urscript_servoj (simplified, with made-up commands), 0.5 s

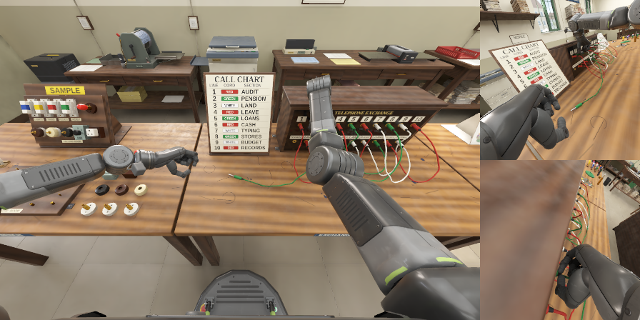R joints 72 -1 15 36 -41 -98 88, 661 -333 171, 18 18 -97, -15 -97 -20, 0, tips 14 37 106, 20 53 107, 7 45 65, -10 42 58, -22 41 52. L joints 83 67 -102 107 133 -19 -33, 458 173 155, 0 -52 -85, -76 56 -34, 7, tips 18 -31 106, 18 -63 108, 6 -43 74, -10 -40 66, -21 -39 60. Torso joints 320. Base. Head 0 46. Camera 85 2 611, 68 0 -73, 0 -100 0
right: servoj([1.2652, -0.0118, 0.2682, 0.6368, -0.7127, -1.7081, 1.5327])
right: rq_move(255)
right: set_thumb([0.014, 0.037, 0.106])
right: set_index([0.020, 0.053, 0.107])
right: set_middle([0.007, 0.045, 0.065])
right: set_ring([-0.010, 0.042, 0.058])
right: set_little([-0.022, 0.041, 0.052])
left: servoj([1.4485, 1.1751, -1.7771, 1.8705, 2.3269, -0.3339, -0.5681])
left: rq_move(237)
left: set_thumb([0.018, -0.031, 0.106])
left: set_index([0.018, -0.063, 0.108])
left: set_middle([0.006, -0.043, 0.074])
left: set_ring([-0.010, -0.040, 0.066])
left: set_little([-0.021, -0.039, 0.060])
set_torso([0.320])
set_base([0.000, 0.000, 0.0000])
set_head([0.0011, 0.7999])

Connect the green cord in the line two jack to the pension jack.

right: servoj([1.1530, -0.0358, 0.2528, 0.9423, -0.7268, -1.8561, 1.4055])
right: rq_move(235)
right: set_thumb([0.018, 0.031, 0.107])
right: set_index([0.018, 0.063, 0.107])
right: set_middle([0.007, 0.044, 0.074])
right: set_ring([-0.010, 0.041, 0.064])
right: set_little([-0.021, 0.040, 0.059])
left: servoj([1.4203, 1.2017, -1.7422, 1.8624, 2.3535, -0.3646, -0.6100])
left: rq_move(236)
left: set_little([-0.021, -0.039, 0.059])
set_base([0.000, 0.000, -0.0008])
